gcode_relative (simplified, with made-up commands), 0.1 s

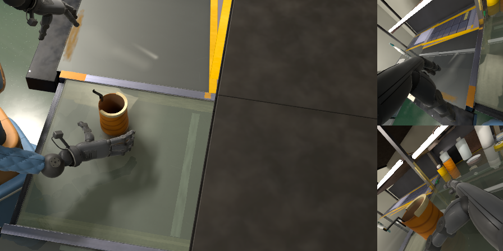R 333 -370 75, 73 62 -28, 65 -76 0, 96, tips 17 -36 108, 32 130 106, 6 128 110, -20 128 106. L 362 -48 216, 0 0 -100, -100 0 0, 96, tips 17 13 122, 29 -106 123, 6 -107 125, -18 -107 121. Camera -143 -1356 1713, 35 43 -83, 81 -58 4

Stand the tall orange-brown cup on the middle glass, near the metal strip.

T1 G91 G1 X-9.1 Y-7.8 Z10.4
T1 M100 (thumb) -0.1 0.0 -1.1
T2 G91 G1 X-0.1 Y-0.3 Z0.0
